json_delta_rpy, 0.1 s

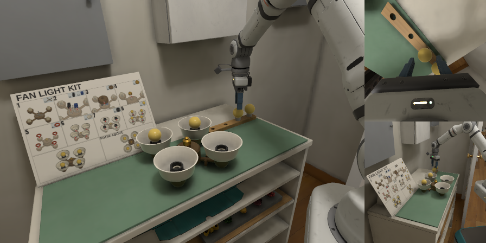R 460 -443 100, 0 0 -100, 41 -91 0, 58. Base. Camera 216 378 429, 49 -76 -43, -85 -52 -7

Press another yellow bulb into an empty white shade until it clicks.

{}
